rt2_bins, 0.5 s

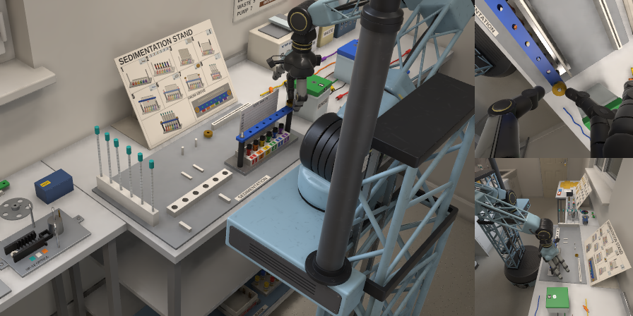R 472 -435 940, 1 0 -100, 79 -62 0, 38, tips 0 -29 176, 30 124 157, 0 32 179, -30 122 160. Camera -419 969 1952, 49 -63 -60, -76 -65 6

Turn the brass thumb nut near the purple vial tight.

0 140 109 128 128 128 128 207 128 128 128 128 128 128 128 126 128 128 128 128
